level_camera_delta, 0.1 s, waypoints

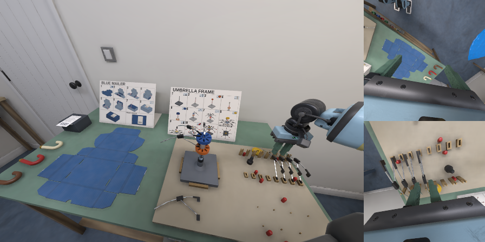R 423 419 350, 0 100 -1, -99 0 16, 22. L -513 64 76, 0 100 0, -98 0 -21, 110. Base. Head -12 36. Camera 1356, 0 59 81, 100 0 0

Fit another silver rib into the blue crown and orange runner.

R500504500501500500500 L500500499500500500500 B500500500 E501499
